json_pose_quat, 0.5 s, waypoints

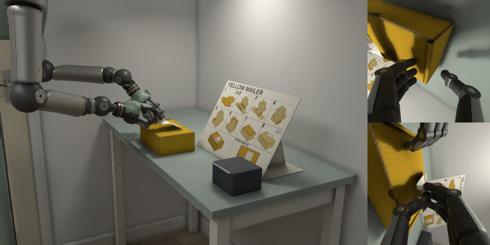R 516 -96 133, 96 3 -29, 29 0 96, 0, tips 0 -6 144, 23 -1 144, 0 7 147, -23 2 144. L 558 44 85, 48 -42 -77, -4 86 -50, 50, tips 0 35 145, 23 -34 146, 0 -32 147, -23 -33 147. Base. Camera 4 -1523 526, 39 88 -27, 91 -40 0
{"right": {"position": [0.516, -0.096, 0.133], "rotation": [0.413, 0.562, 0.575, 0.428], "gripper": 0.000, "thumb": [0.000, -0.006, 0.144], "index": [0.023, -0.001, 0.144], "middle": [0.000, 0.007, 0.147], "ring": [-0.023, 0.002, 0.144]}, "left": {"position": [0.558, 0.044, 0.085], "rotation": [0.234, -0.082, 0.937, -0.247], "gripper": 0.050, "thumb": [0.000, 0.035, 0.145], "index": [0.023, -0.034, 0.146], "middle": [0.000, -0.032, 0.147], "ring": [-0.023, -0.033, 0.147]}, "base": [0.000, 0.000, 0.000]}

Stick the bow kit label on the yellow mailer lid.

{"right": {"position": [0.516, -0.096, 0.130], "rotation": [0.347, 0.606, 0.621, 0.356], "thumb": [0.000, -0.007, 0.144], "index": [0.023, 0.000, 0.144], "middle": [0.000, 0.008, 0.147], "ring": [-0.023, 0.003, 0.144]}, "left": {"position": [0.557, 0.044, 0.081], "rotation": [0.233, -0.082, 0.938, -0.245], "index": [0.023, -0.033, 0.147], "middle": [0.000, -0.033, 0.147]}}
